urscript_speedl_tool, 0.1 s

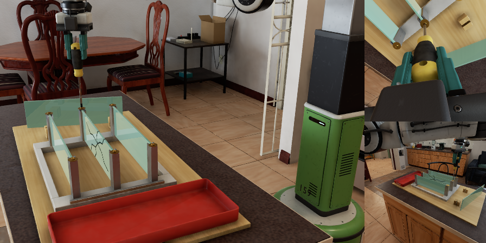R -314 245 1223, 0 100 -1, -100 0 4, 31. Base. Camera 551, 0 35 94, 100 -1 0

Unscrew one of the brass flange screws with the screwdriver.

speedl(in_tool([0.000, 0.000, 0.000, 0.03, 0.00, -2.09]), a=5)
rq_move(196)
set_base([0.000, 0.000, 0.00])
